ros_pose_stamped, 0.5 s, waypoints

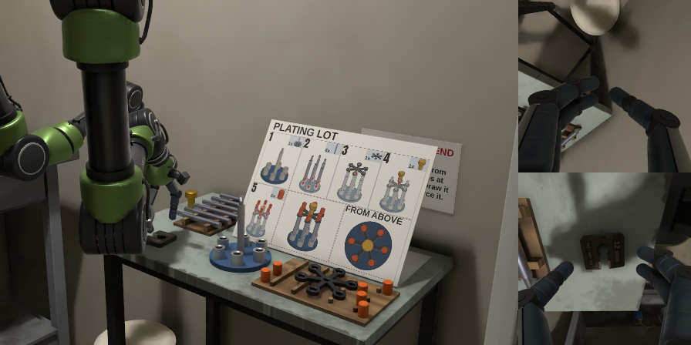R 428 37 895, -2 0 -100, -99 -12 2, 75, tips 0 -47 145, 12 46 147, -12 46 147. L 639 300 937, 22 -8 -97, 79 60 13, 12, tips 0 14 144, 12 -15 145, -12 -15 145. Camera -467 -916 1389, 77 58 -28, 61 -80 3
right_pose: {position: {x: 0.4278, y: 0.0375, z: 0.8952}, orientation: {x: 0.749, y: -0.663, z: -0.009, w: 0.006}}
right_gripper: {position: 0.0755}
right_thumb: {thumb_x: 0.0000, thumb_y: -0.0466, thumb_z: 0.1452}
right_index: {index_x: 0.0115, index_y: 0.0460, index_z: 0.1467}
right_middle: {middle_x: -0.0115, middle_y: 0.0460, middle_z: 0.1467}
left_pose: {position: {x: 0.6392, y: 0.3003, z: 0.9374}, orientation: {x: 0.446, y: 0.888, z: 0.014, w: 0.114}}
left_gripper: {position: 0.0119}
left_thumb: {thumb_x: 0.0000, thumb_y: 0.0140, thumb_z: 0.1438}
left_index: {index_x: 0.0115, index_y: -0.0150, index_z: 0.1455}
left_middle: {middle_x: -0.0115, middle_y: -0.0150, middle_z: 0.1455}

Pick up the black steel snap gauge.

right_pose: {position: {x: 0.4270, y: 0.0376, z: 0.8918}, orientation: {x: 0.749, y: -0.663, z: -0.011, w: 0.010}}
right_gripper: {position: 0.0756}
right_thumb: {thumb_x: 0.0000, thumb_y: -0.0468, thumb_z: 0.1452}
right_index: {index_x: 0.0115, index_y: 0.0456, index_z: 0.1467}
right_middle: {middle_x: -0.0115, middle_y: 0.0456, middle_z: 0.1467}
left_pose: {position: {x: 0.6386, y: 0.2998, z: 0.9383}, orientation: {x: 0.446, y: 0.888, z: 0.013, w: 0.114}}
left_gripper: {position: 0.0184}
left_thumb: {thumb_x: 0.0000, thumb_y: 0.0185, thumb_z: 0.1457}
left_index: {index_x: 0.0115, index_y: -0.0172, index_z: 0.1470}
left_middle: {middle_x: -0.0115, middle_y: -0.0172, middle_z: 0.1470}
